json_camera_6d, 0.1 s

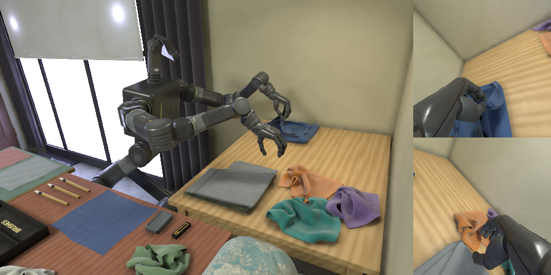R 255 57 1109, 17 92 36, 96 -6 -29, 40, tips 15 19 124, 21 75 125, 4 74 125, -13 75 121, -28 77 109. L 388 -103 1461, 10 95 28, -95 1 31, 0, tips 14 -48 120, 23 -56 126, 4 -58 126, -12 -50 121, -27 -51 109. Base. Camera 1413, -7 -92 -40
{"right": {"position": [0.255, 0.057, 1.109], "rotation": [0.240, -0.395, 0.887, 0.956, -0.064, -0.287], "gripper": 0.040, "thumb": [0.015, 0.019, 0.124], "index": [0.021, 0.075, 0.125], "middle": [0.004, 0.074, 0.125], "ring": [-0.013, 0.075, 0.121], "little": [-0.028, 0.077, 0.109]}, "left": {"position": [0.388, -0.103, 1.461], "rotation": [-0.292, 0.299, -0.909, -0.952, 0.007, 0.308], "gripper": 0.000, "thumb": [0.014, -0.048, 0.120], "index": [0.023, -0.056, 0.126], "middle": [0.004, -0.058, 0.126], "ring": [-0.012, -0.050, 0.121], "little": [-0.027, -0.051, 0.109]}, "base": [0.000, 0.000, 0.000]}

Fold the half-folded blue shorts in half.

{"right": {"position": [0.255, 0.057, 1.109], "rotation": [0.240, -0.396, 0.886, 0.956, -0.064, -0.287], "gripper": 0.040, "thumb": [0.015, 0.019, 0.124], "index": [0.021, 0.075, 0.125], "middle": [0.004, 0.074, 0.125], "ring": [-0.013, 0.075, 0.121], "little": [-0.028, 0.077, 0.109]}, "left": {"position": [0.414, -0.120, 1.470], "rotation": [-0.292, 0.258, -0.921, -0.953, 0.002, 0.303], "gripper": 0.000, "thumb": [0.021, -0.078, 0.101], "index": [0.019, -0.032, 0.113], "middle": [0.005, -0.043, 0.119], "ring": [-0.012, -0.050, 0.121], "little": [-0.027, -0.051, 0.109]}, "base": [0.000, 0.000, 0.000]}
